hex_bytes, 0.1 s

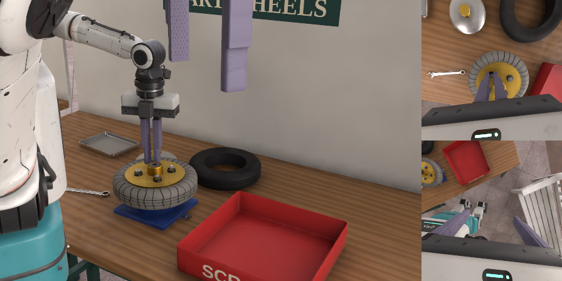R -7 127 522, 0 100 0, 44 0 -90, 128. L -138 501 1071, 0 100 -1, 98 0 -19, 12. Base. Camera 620, 0 39 92, 100 -1 0

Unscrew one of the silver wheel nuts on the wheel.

800800800800800800000800800800807802539FFF800800800
